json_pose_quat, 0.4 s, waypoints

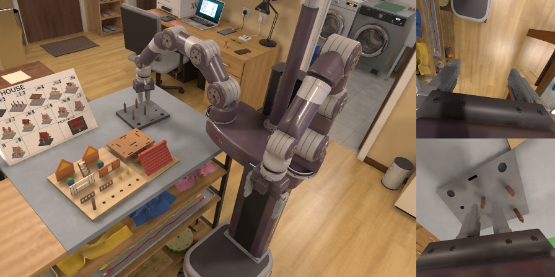R 80 -670 110, 0 0 -100, 96 -27 0, 26. L 301 203 298, 1 0 -100, 0 100 0, 94. Base. Camera 904 459 1013, -60 -49 -63, -70 71 11
{"right": {"position": [0.080, -0.670, 0.110], "rotation": [0.002, 0.798, 0.602, -0.002], "gripper": 0.026}, "left": {"position": [0.301, 0.203, 0.298], "rotation": [0.003, 0.000, 1.000, -0.002], "gripper": 0.094}, "base": [0.000, 0.000, 0.000]}

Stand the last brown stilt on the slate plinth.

{"right": {"position": [0.210, -0.573, 0.121], "rotation": [-0.001, 0.789, 0.614, -0.001]}, "left": {"position": [0.302, 0.203, 0.298]}}
